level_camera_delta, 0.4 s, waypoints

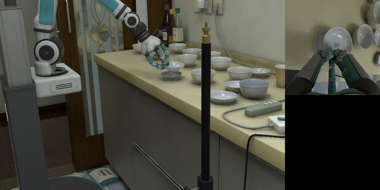R 85 357 1613, 56 83 2, -13 11 -99, 1, tips 0 -4 145, 9 0 147, 1 5 148, -11 11 145, -14 -4 145. Base. Camera 695, -1 30 96, 100 5 0

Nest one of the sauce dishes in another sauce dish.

R488525517500496507526t500522483i467508471m481469470r519477478l528509478
